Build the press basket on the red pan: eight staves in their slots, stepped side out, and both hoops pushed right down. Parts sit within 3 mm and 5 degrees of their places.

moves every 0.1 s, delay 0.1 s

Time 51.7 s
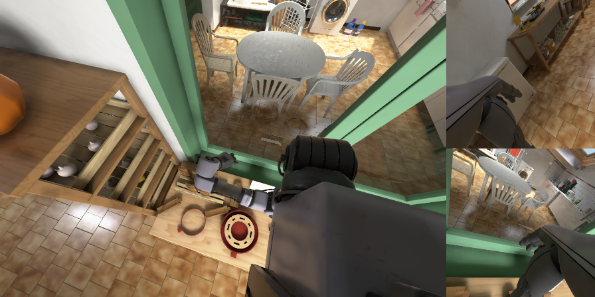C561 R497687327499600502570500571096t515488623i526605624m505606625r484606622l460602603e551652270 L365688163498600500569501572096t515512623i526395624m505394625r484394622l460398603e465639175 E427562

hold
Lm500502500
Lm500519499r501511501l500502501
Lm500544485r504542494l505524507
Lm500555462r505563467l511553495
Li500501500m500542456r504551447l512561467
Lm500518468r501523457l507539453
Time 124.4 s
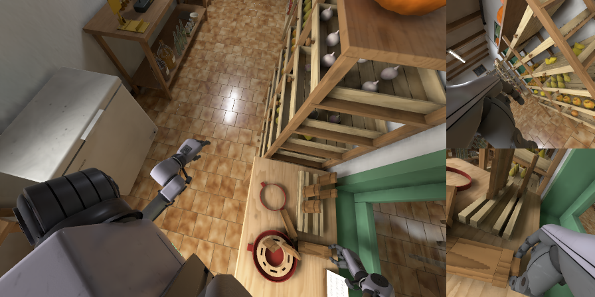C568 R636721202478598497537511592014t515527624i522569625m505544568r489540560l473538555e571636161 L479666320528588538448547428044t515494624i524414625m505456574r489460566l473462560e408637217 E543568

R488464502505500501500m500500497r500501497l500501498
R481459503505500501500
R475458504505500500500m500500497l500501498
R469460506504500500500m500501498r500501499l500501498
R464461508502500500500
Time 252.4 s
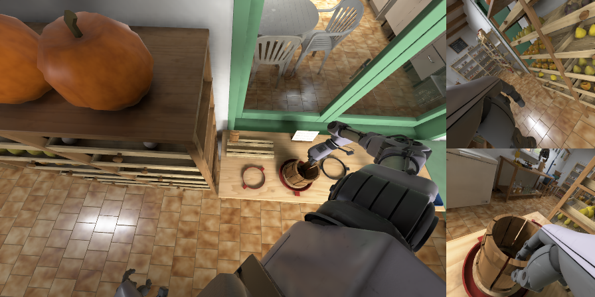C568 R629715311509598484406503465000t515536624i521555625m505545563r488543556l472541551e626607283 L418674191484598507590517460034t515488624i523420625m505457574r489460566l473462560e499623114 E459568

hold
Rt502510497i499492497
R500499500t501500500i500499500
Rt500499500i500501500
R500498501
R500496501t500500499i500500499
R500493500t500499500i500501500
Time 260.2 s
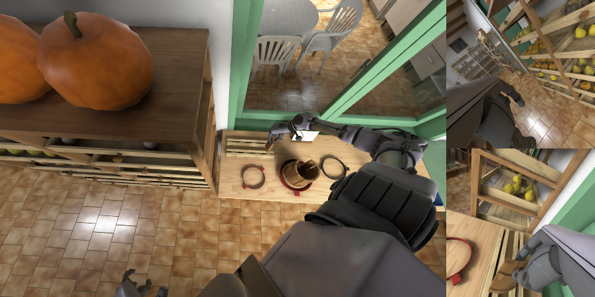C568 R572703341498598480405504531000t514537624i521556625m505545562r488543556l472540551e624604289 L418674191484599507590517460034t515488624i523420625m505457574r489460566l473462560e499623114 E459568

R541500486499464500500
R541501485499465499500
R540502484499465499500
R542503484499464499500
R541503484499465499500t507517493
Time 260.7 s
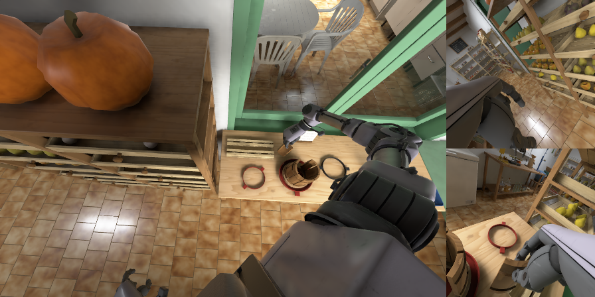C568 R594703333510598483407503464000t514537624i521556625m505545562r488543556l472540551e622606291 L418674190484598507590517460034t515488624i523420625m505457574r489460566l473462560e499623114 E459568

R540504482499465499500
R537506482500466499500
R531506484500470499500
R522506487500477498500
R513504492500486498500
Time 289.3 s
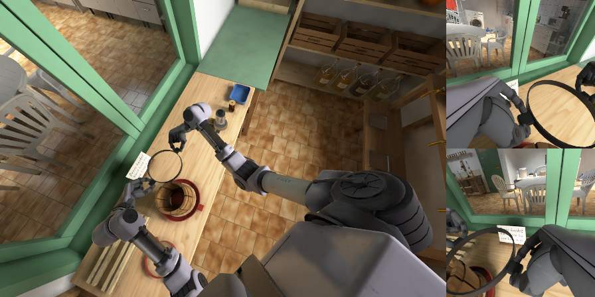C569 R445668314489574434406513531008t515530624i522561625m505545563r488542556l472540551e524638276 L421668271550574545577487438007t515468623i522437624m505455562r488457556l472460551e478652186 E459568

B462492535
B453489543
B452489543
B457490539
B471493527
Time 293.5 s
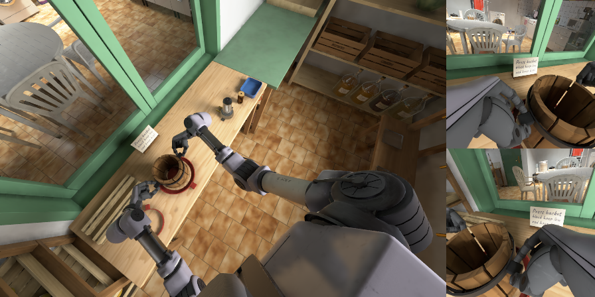C567 R443683319488574434407515533008t515530624i522561625m505545563r488542556l472540551e521637280 L418683276551573544576486436007t515469623i522437624m505455562r488457556l472460551e474652186 E459568

R499512500500498500500 L500512500500500500500
R500519500 L500519499
R500523500 L500523499
R500524500 L500524500
R500523501 L499523500
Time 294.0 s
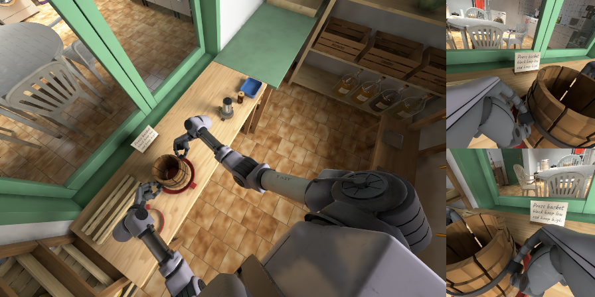C567 R443692319489574434407515532008t515530624i522561625m505545563r488543556l472541551e520636283 L418691276551574545576485437007t515469623i522438624m505455562r488457556l472460551e474652186 E459568

R500520501 L499520500
R500515500 L500515500
R501510500 L500510500
R501506500 L500507500
R500503501 L499504500
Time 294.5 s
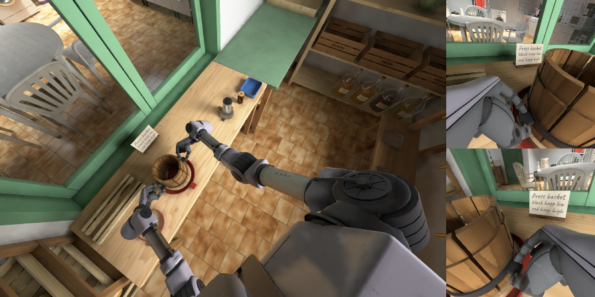C567 R443702319489574434407515532008t515530624i522561625m505545563r488543556l472541551e519633286 L418701276551574545576486437007t515469623i522438624m505455562r488457556l472460551e473652186 E459568

hold
hold
R501501499
hold
hold
R500500500 L500500500
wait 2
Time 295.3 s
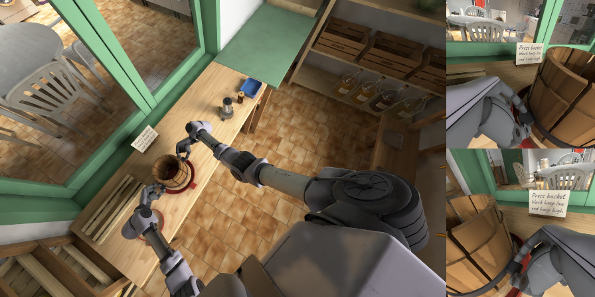C567 R442702319489574434407515532008t515530624i522561625m505545563r488543556l472541551e518632287 L418702276551574545576486437008t515469623i522438624m505455562r488457556l472460551e473652186 E459568

hold
R500500499500500500500t503527490i498476489 L500500500500500500500t503476491i498523490
Rt500505499i499496499 Lt501496499i500504499
Rt500499500i500501500 Lt500501500i500499500
hold
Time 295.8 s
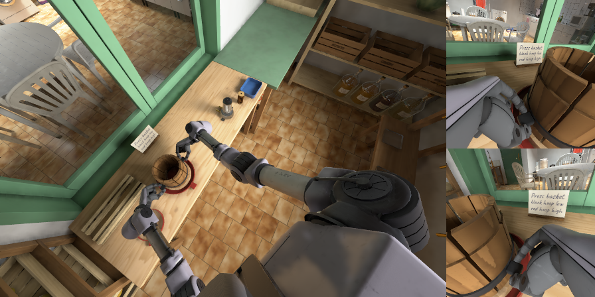C567 R442702319489574434407515533010t515528625i522562625m505545563r488543556l472541551e518633287 L418702276550574545577486437009t515470624i522437624m505455562r488457556l472460551e473652186 E459568

Ri500501500 Li500499500
R501500500t500500499 Lt500500499
Rt500497500i500503500 Lt500503500i500497500
Rt500492500i501508500m500499505r500498504l500498503 Lt500510500i501490500m500501505r500502504l500501504
Rt500490500i501513500m500500506r500497506l500499504 Lt500510501i501488501m500501506r500501505
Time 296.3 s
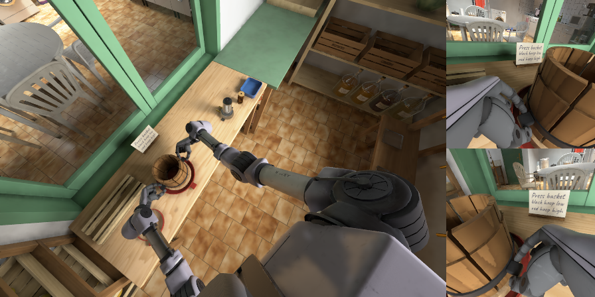C567 R442702319489574434407515532014t515526624i522565625m505545563r488543556l472541551e518632287 L418702276551574545576486437014t515473623i522434624m505455562r488457556l472460551e473652186 E459568

Rt500494500i501508500m500500506r500497507l500499504 Lt500507501i501493501m500500506r500501505l500501505
Rt500498500i500502500m500500506r500499506l500499505 Lt500502501i500499501m500500506r500501506l500501505
Rm500499505 Li500502500m500500506r500501505
Rm500499504l500499504 L500500499t500499500i500502500r500501504l500501503
R501499500r500500501 L499498498
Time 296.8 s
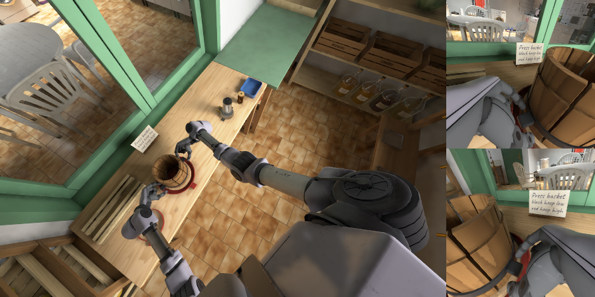C567 R442702319489574434407515532025t515519624i523574625m505544573r489540565l473538558e518632287 L418702276551574545576486437025t515481625i523426626m505456573r489460564l473462558e473652186 E459568

R502497502r500500501 L498494495500500501500r500500501
R503494504 L497488489499500503500
R503488506 L496483481498499506500
R504483506 L495479470497498512500
R504478506t500497500i500503500 L496476460496498518500
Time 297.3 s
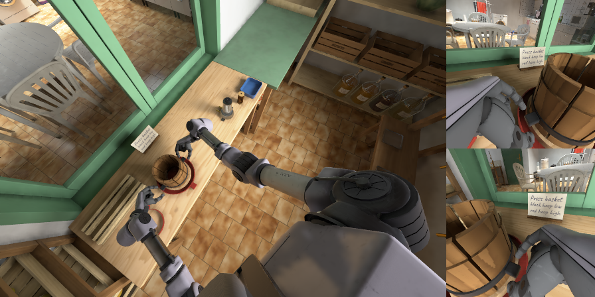C567 R444698321489574434407515532025t515519624i523573625m505543574r489540566l473538560e520633287 L416696270545578544578490438024t515481624i523426626m505456574r489460566l473463559e475652182 E459568

R504474505 L499473454496498522500
R502470504i500503500 L502471452496498524500
R501466502 L503470451495497525500
R500466499 L504470452495497525500
R499466499 L505469453496497525500
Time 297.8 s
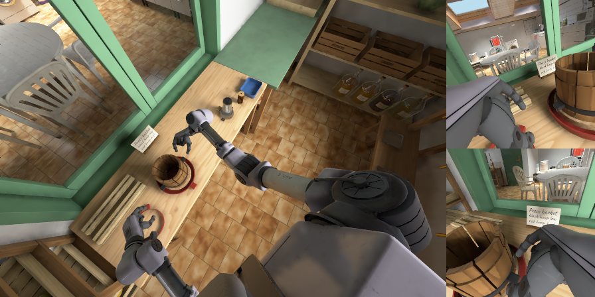C567 R445682323489575434407515533029t515516624i523577625m505543574r489540566l473538560e522636285 L414681244505592538579520442024t515481624i523426626m505456574r489460566l473463559e491649162 E459568

R498469498 L505471455496498524500
R498472498 L506473459496498522500
R499480497 L505478467497498518500
R499489498 L504486480498499512500
R498495499 L502493490499499507500
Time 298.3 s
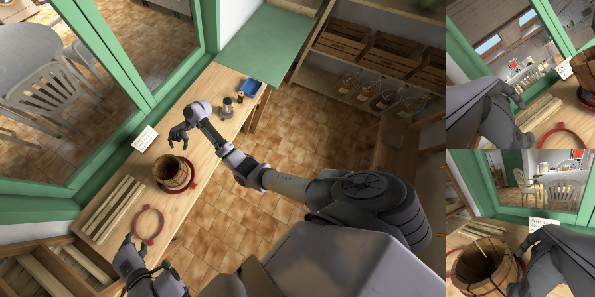C567 R444668322489575434407515533029t515516624i523577625m505543574r489540566l473538560e521636283 L416666223468589531568545442024t515481624i523426626m505456574r489460566l473463559e510638144 E459568

L501498496
R500500500
L500500500
hold
B500500501
B500498506
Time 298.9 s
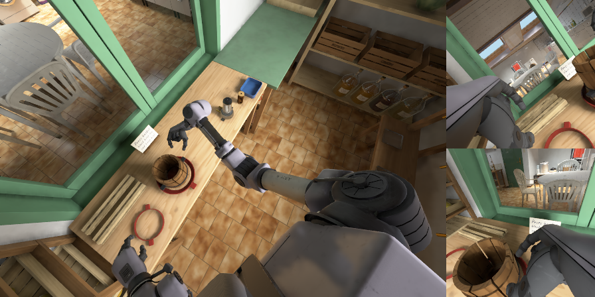C567 R444667322489574434407515532029t515516624i523577625m505543574r489540566l473538560e521636283 L416665221464588530567547443024t515481624i523426626m505456574r489460566l473463559e513636142 E459568

B500496515
B500493524
B500491532
B501489540
B501487547
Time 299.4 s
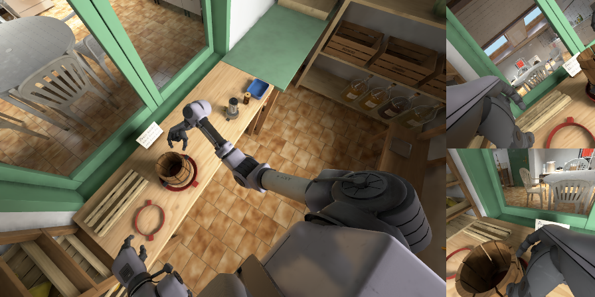C567 R443667321490574434406515531029t515516624i523577625m505543574r489540566l473538560e520636283 L416665220464588530568547444024t515481624i523426626m505456574r489460566l473463559e514636142 E459568

B501484554
B501483560
B501481566
B501480570
B501479574
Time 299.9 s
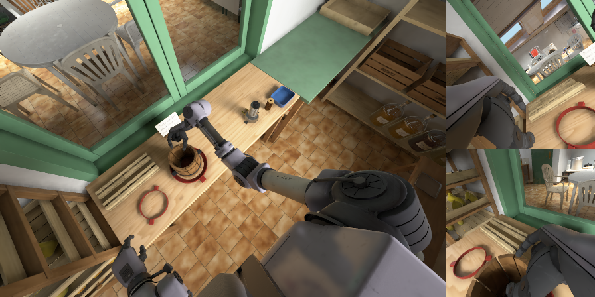C568 R441668318491574434406515529029t515516624i523577625m505543574r489540566l473538560e520637282 L417666217463588529569547445024t515481624i523426626m505456574r489460566l473463559e515637141 E459568

B502478578
B502478579
B502478580
B502477582
B502477582
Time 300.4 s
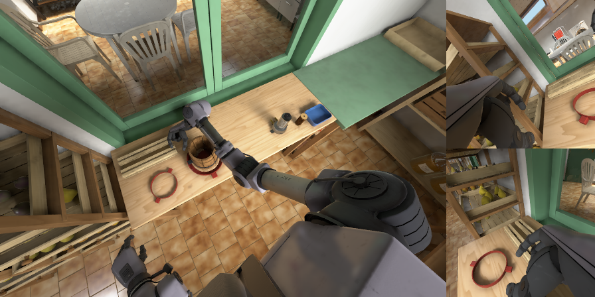C568 R442668324492574434405515528029t515516624i523577625m505543574r489540566l473538560e520637288 L418665222463588529569547445024t515481624i523426626m505456574r489460566l473463559e517636147 E459568

B502478579
R500500500500500501500 B502478577
B501479572
B501480570
B501482565
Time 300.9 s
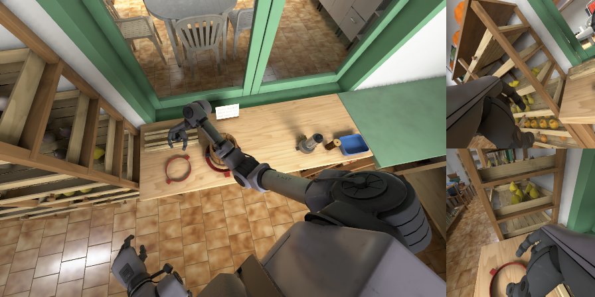C568 R444668319491574434405515529029t515516624i523577625m505543574r489540566l473538560e522637282 L419666217463588530569547445024t515481624i523426626m505456574r489460566l473463559e517637141 E459568

R499499500 B501484558
B501486551
B501488544
B501490536
B500492527
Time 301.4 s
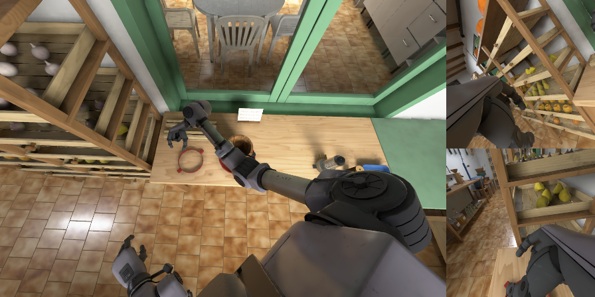C568 R444668319490574434406515531029t515516624i523577625m505543574r489540566l473538560e521637281 L417666218464588530568547444024t515481624i523426626m505456574r489460566l473463559e514637140 E459568

B500494519
B500497512
hold
hold
hold
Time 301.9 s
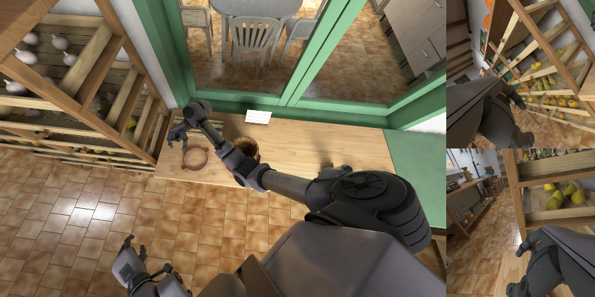C568 R447667321488574434407514533029t515516624i523577625m505543574r489540566l473538560e523636281 L417665220465588531566547442024t515481624i523426626m505456574r489460566l473463559e513636140 E459568

hold
hold
R503502501502498500500
R508505504505495500500
R516513508511489499500
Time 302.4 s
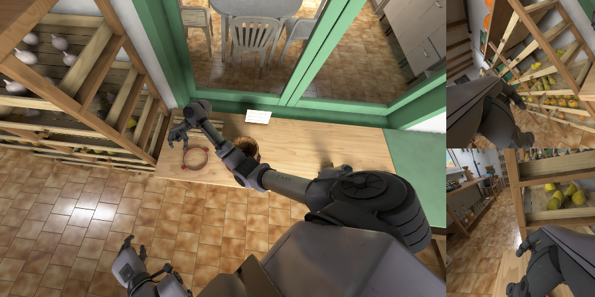C568 R448668321489576436406514531029t515516624i523577625m505543574r489540566l473538560e523636281 L417665220465588531566547442024t515481624i523426626m505456574r489460566l473463559e513636140 E459568

R523522512517483500500
R529532514521478501500
R533539515524476503500
R533542515524475505500
R532541514523476507500
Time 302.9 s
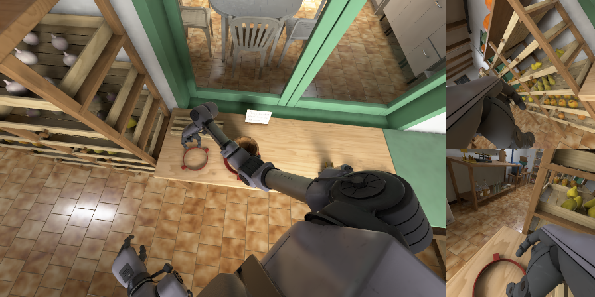C568 R463684329505594466400505499029t515516624i523577625m505543574r489540566l473538560e528638282 L417665220465588531566547442024t515481624i523426626m505456574r489460566l473463559e513636140 E459568

R529540512521478508500
R524536510518481508500
R516526507512486506500
R508514504507492504500
R503506502503496502500
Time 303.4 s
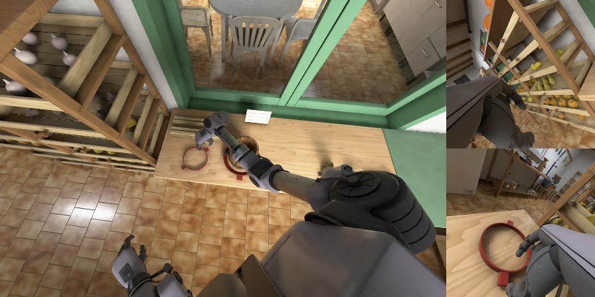C568 R475702336499600498406499466029t515516624i523577625m505543574r489540566l473538560e539642281 L417665220465588531566547442024t515481624i523426626m505456574r489460566l473463559e513636140 E459568

R501502500
hold
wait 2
R500502500
R500505500
R500511499
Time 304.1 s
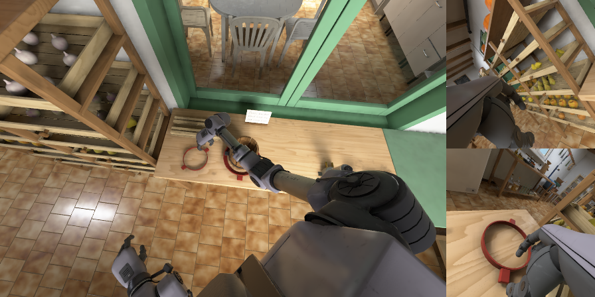C568 R475704336498600499407498464029t515516624i523577625m505543574r489540566l473538560e539643281 L417665220465588531566547442024t515481624i523426626m505456574r489460566l473463559e513636140 E459568

R500515499t500503500i500499500
R500516499t500504500i499496500
R500516499t501510499i499491499m500500499r500500499l500500499
R500514500t500501500i500499500m500500501r500501500l500499500
R500510500t500502500i500499500r500500501
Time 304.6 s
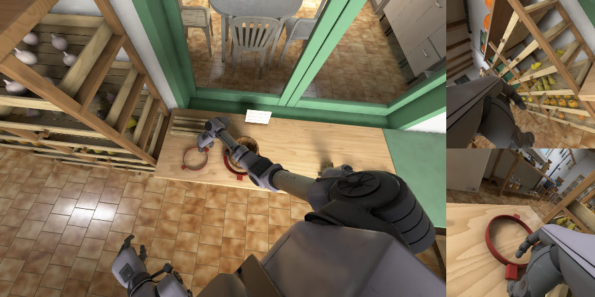C568 R476711335498600499407498464023t515520624i523573625m505543574r489540566l473538560e538642282 L417665220465588531566547442024t515481624i523426626m505456574r489460566l473463559e513636140 E459568

R500506500t500502501i500498501m500500501r500500501
R500503500t500503500
Rt500504500i500495500
Rt500505500i500494500
Ri500494500
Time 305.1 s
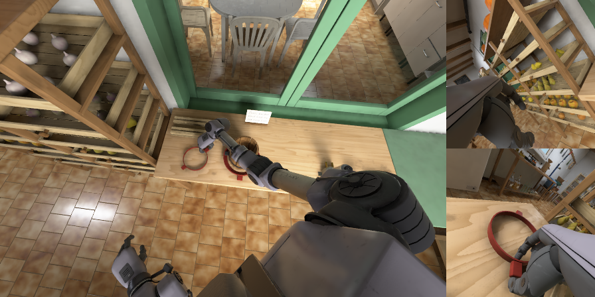C568 R475714335498600499407498464017t515524624i522569626m505543575r489540566l473537560e537641283 L417665220465588531566547442024t515481624i523426626m505456574r489460566l473463559e513636140 E459568

Rt500499500i500495500
Rt501511497i499489496m500500499r500500499l500501499
Rt503527491i498475489m500500497r500500497l500500498
Rt503532488i497472486l500500497
Ri498473487m500500497r500500497
R499498500t505533487i497470486m500500497r500500497l500500498
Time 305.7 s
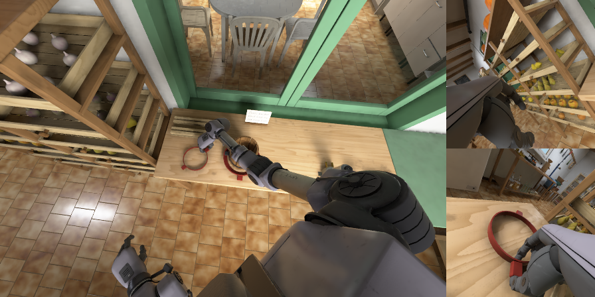C568 R476714335498600499407498464011t514528624i522563625m505543572r489540564l473537558e537641283 L417665220465588531566547442024t515481624i523426626m505456574r489460566l473463559e513636140 E459568

R499496500t507536484i497466482m500500497r500500497l500500498
R499492499t508539481i497463479m500500497r500500497l500500498
R497488498t509540481i497462478m500500497r500500497l500500498
R490486496i497461477m500500497l500501498
R482487494m500500497r500501497l500501498
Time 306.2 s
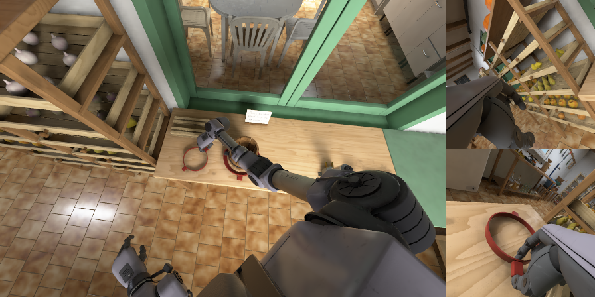C568 R475711335499600499407498464009t511530623i522564625m505543568r489540560l473537555e538642282 L417665220465588531566547442024t515481624i523426626m505456574r489460566l473463559e513636140 E459568

R475489491500500500500
R471492489t512538482m500501497l500501498
R470499488r500501499
R472505490
R478509492
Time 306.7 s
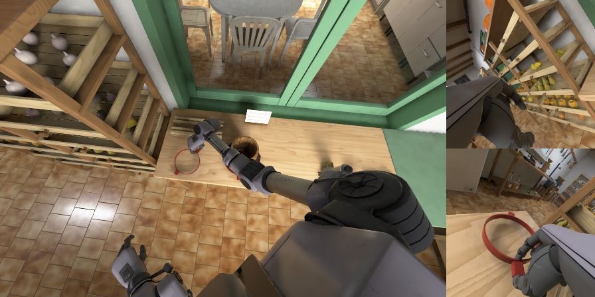C568 R462707330499600500407499464009t510530623i522564625m505544563r488541557l473539552e528639279 L417665220464588531566547442024t515481624i523426626m505456574r489460566l473463559e513636140 E459568

R485510495t513538481i497460476m500501499r500501499l500501499
R492511497
R497510499
R499507500
R500504500
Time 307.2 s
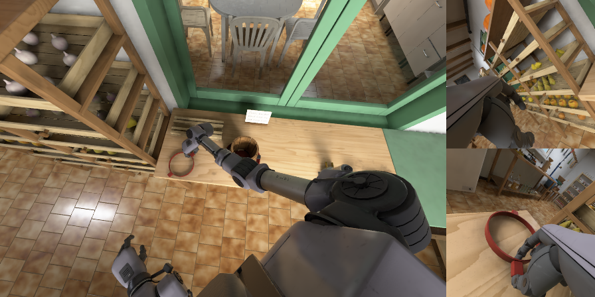C568 R455713327499600500407499464010t512530623i522564625m505545562r488543555l472540550e522635281 L417665220465588531566547442024t515481624i523426626m505456574r489460566l473463559e513636140 E459568

hold
hold
hold
R500500501t509531488i498469485 L499503503500501499500
Rt503511497i499489496 L497508508500502497500
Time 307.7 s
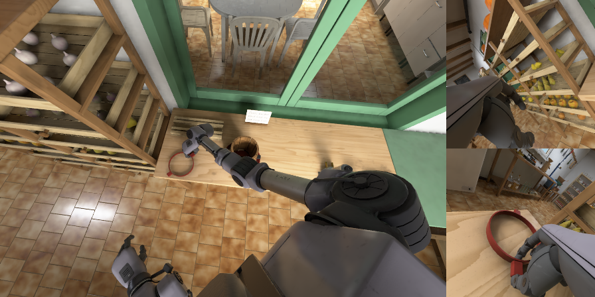C568 R454714327499600499407499464010t513529624i522564625m505545562r488543555l472540550e522635281 L417665220465588531566547442024t515481624i523426626m505456574r489460566l473463559e513636140 E459568

R500498501t499500500i500501500 L495515520501503493500
R500494500t500500499 L494520531501504489500
R500488501499502500500t500500499 L494523542501506486500
R500484501498504499500i500499500 L495523547501507485500
R499484501495510497500t500497500i500502500m500500501r500500501l500500501 L497522550500507484500
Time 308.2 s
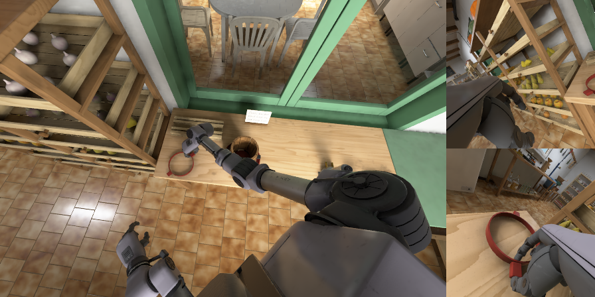C568 R455712328499600499406498465013t512528623i522566626m505545562r488543555l472540550e522636280 L416674234481592534569537437024t515481624i523426626m505456574r489460566l473463559e504644152 E459568

R499488501491516496500t502493501i501507500m500499505r500499505l500499504 L498522552500507484500
R500492503487522495500t502491501i501509500m500499506r500499506l501497505 L499521551500507484500
R502495503485527495500t502494501i501506500m500500506r500499505l501498506 L499522552500507484500
R502496504483529496500m500500506r500499505l500499505 L500522553499507484500
R502497504483529498500m500499505r500499504 L501522552499507484500
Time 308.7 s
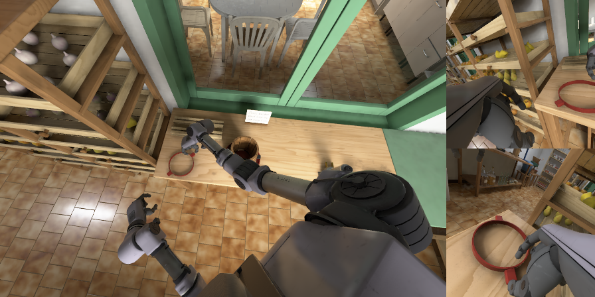C568 R455705328502598480400502498024t514520624i523573626m505544568r488542561l473537556e524638278 L416687262514593534568516428024t515481624i523426626m505456574r489460566l473463559e488651177 E459568

R503497504483529500500m500499504r500499504l500500502 L501522551499507485500
R503498502483529502500 L502523550499507485500
R503499502485527504500 L504523544499506486500
R503501501487523504500m500500501 L505521537499505488500
R502501500491516503500 L504516525499503492500
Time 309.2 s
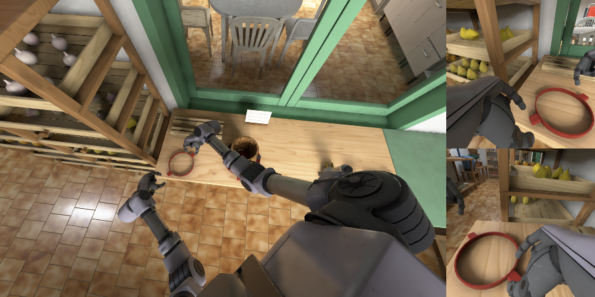C568 R455704329483587454413508549025t515519624i523574626m505543574r489540566l473537559e531642276 L419699289545585527559495419024t515481624i523426626m505456574r489460566l473463559e470648201 E459568

R501501500495509502500 L502510513499501496500
R501501500498504501500 L501505504
L501502501500500500500
R500500500
hold
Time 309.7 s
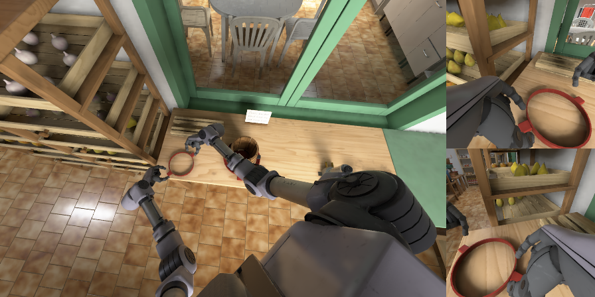C568 R456704329472582450422511562024t515519624i523574626m505543574r489540566l473537559e534643274 L421704297553581524555489417024t515481624i523426626m505456574r489460566l473463559e464645208 E459568

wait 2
R500502500 L500502500
R500505500 L500505501
R500510501 L500510502
R501515502500501500500t500502500i500499500 L500515502t500498500i500501500
R501517501t500505500i499496500 L500516502t500496500i500504500
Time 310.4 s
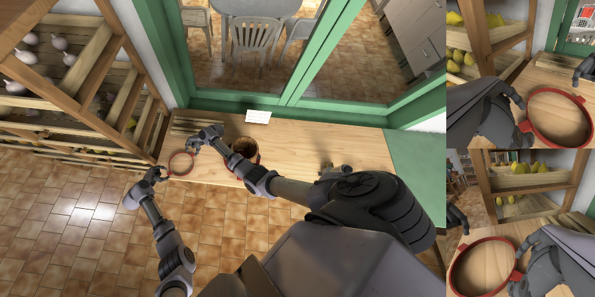C568 R456706329472582450422511562024t515519624i523574626m505543574r489540566l473537559e534643275 L421706297553581524555489417024t515481624i523426626m505456574r489460566l473463559e463644209 E459568

R500516500t501511498i499490498m500500499r500500499l500500499 L500516501t500490498i499510498m500500499r500500499
R500514500t500501500i500499500m500501500r500499500l500500501 L500514501t500499500i500501500m500500501r500500501
R500510501t500501500i500499500m500500501r500499500 L500510501t500499500i500501500
R500506501t500501501i500499501m500500501r500500501l500500501 L500507500t500499501i500501501r500500501
R500504500
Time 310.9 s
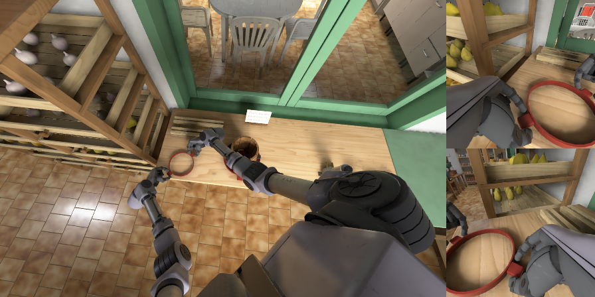C568 R456714329471582450422511562017t515525624i522569625m505544574r489540566l473537560e532641278 L421714298553581525555489417017t515476624i522431625m505456574r489460566l473463559e461643211 E459568

Rt500504500i500496500 L500501500t500496500i500504500
Rt500505500i500495500 Lt500495500i500505500
Rt499500500 L500500500t500495500
Rt500502499i500498499 Lt500499500i500501500
Rt502519494i499483493m500500497r500500498l500500498 Lt502483495i499516494m500500498r500500498l500500499
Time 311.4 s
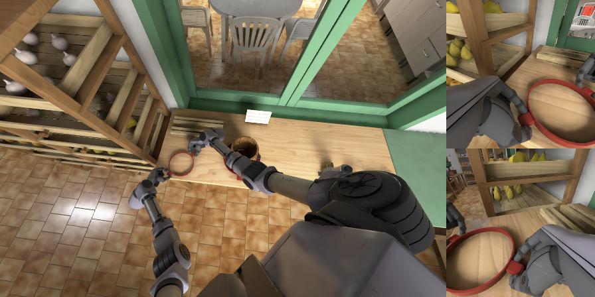C568 R456715329471582450423511562011t515528625i522564626m505544575r489540567l473537560e532641279 L421715298553581525556489418010t515471625i522436626m505456575r489460567l473463559e460643212 E459568

Rt504535486i497470485r500500497l500500497 Lt503468486i497530485m500500497r500500497l500500497
Rt505541480i497463479m500500497r500500497 Lt505460479i497538477m500500497r500500497
Rm500500497r500500497l500500497 Lt505461480i497537478m500500497r500500497
R500498500m500500497r500500497 L500498500t505461480i497538478m500500497r500500497l500500498
R501496500i497463479m500500497r500500497l500500498 L500496500500501500500m500500497r500500497l500500498
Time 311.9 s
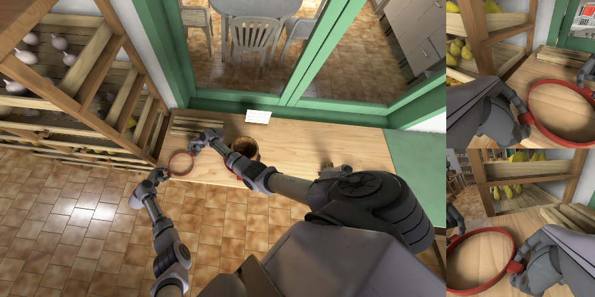C568 R456715329471582450423511563007t515531624i522562625m505544570r489540563l473537556e532641278 L421715298553581525556489418007t515468624i522438625m505456571r489460563l473463556e460643212 E459568

R501490500499500501500m500500497r500500497l500500498 L500490500m500500497r500500497l500500498
R502483501 L500482502500502500500m500500497r500499497l500499498
R507473501498503501500m500500497r500501497l500501498 L501473505501505498500
R512466501497506501500 L503467508501508497500m500500497r500499497l500499498
R516463500497508502500i497463478m500500497r500501498l500501498 L504463511501510496500
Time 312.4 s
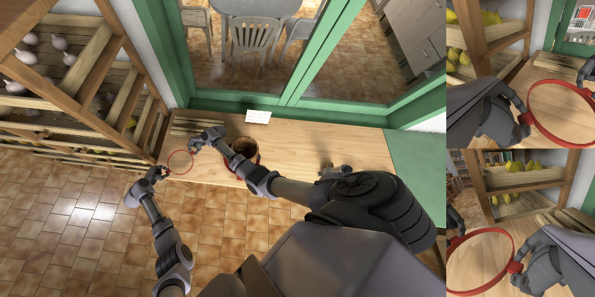C568 R458705329468580450426511566007t515531624i522562625m505544566r488541558l473538553e536644274 L422705299555580523552489416007t515468624i522437625m505456566r488459558l473462553e462643211 E459568

R519462500497510502500 L505461515501512496500m500500497r500499498l500499498
R521460499496511502500m500501498r500501499l500501499 L506459517501514496500
R521460499496511503500 L507459518501515496500
R520461498497511503500 L507460518501514496500
R520461498497511503500t506539480r500501499l500501499 L508460518500514496500
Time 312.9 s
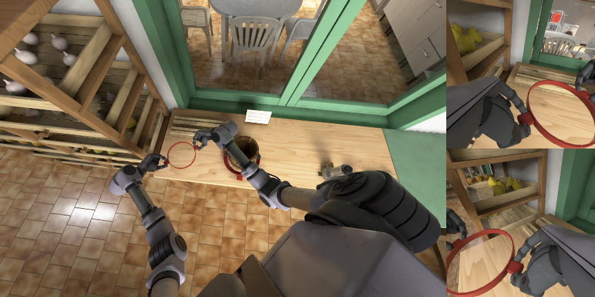C568 R468684329454576454441513580007t514531624i522562625m505545563r488542556l472539552e548650264 L426684307564576511532487406007t515468624i522437625m505456563r488458556l472461551e458638219 E459568

R518463498497510502500 L508462516500513497500
R515469498499509501500 L507467515500511499500
R511478498499506500500 L505476510500509500500
R506488499499502500500 L502486505500506500500
R502495500 L500494503
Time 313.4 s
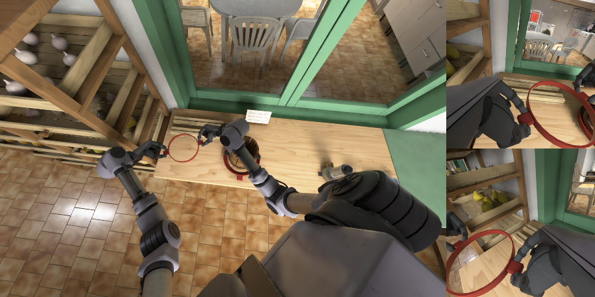C568 R475668327445574461456514589007t515531624i522562625m505545563r488543556l472540551e555651257 L430668314567574499514486402007t514468624i522437625m505456563r488458556l472461551e454630229 E459568

hold
R500500500500499501500
hold
hold
R500500501 B500500499
B496499491
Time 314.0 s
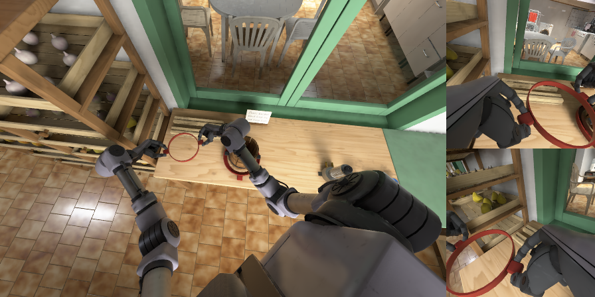C568 R476667327444574462457513589007t515531624i522562625m505545563r488543556l472540551e555651257 L430667314567574499513486402007t514468624i522438625m505456563r488458556l472461551e453629230 E459568

B490497477
B483494462
B476493448
B472492439
B470491433
